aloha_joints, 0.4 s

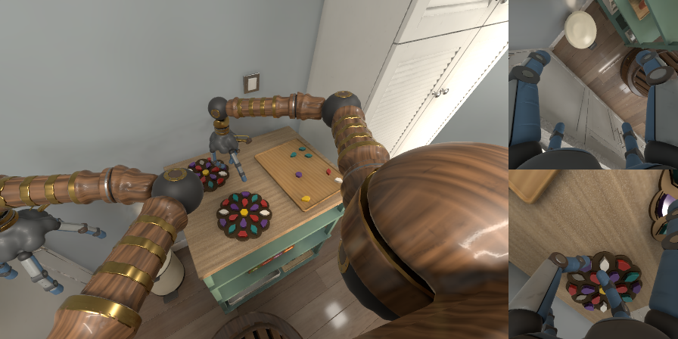R joints 47 87 -99 91 86 -81 -51, 740 -288 63, 0 0 -100, -9 100 0, 25, tips 0 -22 179, 146 0 158, 0 22 179, -146 0 158. L joints -45 79 88 116 -81 -97 20, 604 328 120, 0 0 -100, 0 -100 0, 195, tips 0 110 179, 110 0 179, 0 -110 179, -110 0 179. Torso joints 348. Base. Head -32 46. Camera 106 -45 714, 59 -37 -72, -53 -85 0
[-0.790, 1.378, 1.530, 2.024, -1.411, -1.690, 0.351, 1.00, 0.000, 0.110, 0.179, 0.110, 0.000, 0.179, 0.000, -0.110, 0.179, -0.110, 0.000, 0.179, 0.825, 1.519, -1.728, 1.592, 1.508, -1.410, -0.885, 0.13, 0.000, -0.022, 0.179, 0.146, 0.000, 0.158, 0.000, 0.022, 0.179, -0.146, 0.000, 0.158, 0.348, 0.000, 0.000, 0.000, -0.557, 0.802]

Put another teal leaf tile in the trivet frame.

[-0.789, 1.379, 1.528, 2.023, -1.413, -1.691, 0.350, 1.00, 0.000, 0.110, 0.179, 0.110, 0.000, 0.179, 0.000, -0.110, 0.179, -0.110, 0.000, 0.179, 0.947, 1.529, -1.739, 1.652, 1.512, -1.409, -0.640, 0.13, 0.000, -0.023, 0.179, 0.146, 0.000, 0.158, 0.000, 0.023, 0.179, -0.146, 0.000, 0.158, 0.347, 0.000, 0.000, 0.000, -0.558, 0.802]
